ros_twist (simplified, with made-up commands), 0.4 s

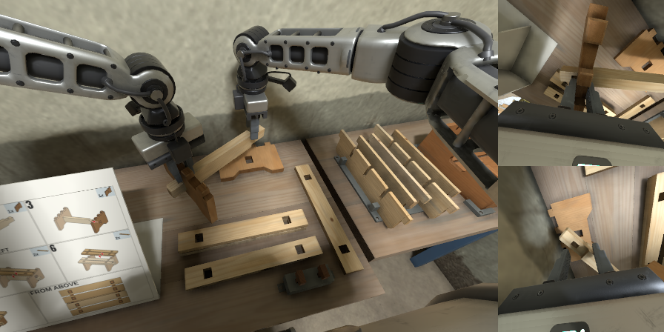R 555 -119 154, 0 0 -100, -100 1 0, 42. L 425 62 172, 0 -1 -100, 47 -88 0, 19. Base. Head -12 50. Camera 116 -16 535, 63 -13 -77, -21 -98 0

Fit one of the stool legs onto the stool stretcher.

right_twist: {linear: {x: 0.001, y: -0.001, z: 0.054}, angular: {x: 0.00, y: 0.00, z: 0.00}}
right_gripper: {position: 0.042}
left_twist: {linear: {x: 0.001, y: 0.000, z: -0.001}, angular: {x: -0.01, y: 0.00, z: 0.12}}
left_gripper: {position: 0.000}
cmd_vel: {linear: {x: 0.000, y: 0.000}, angular: {z: 0.000}}
head: {pan: 0.00, tilt: 0.00}
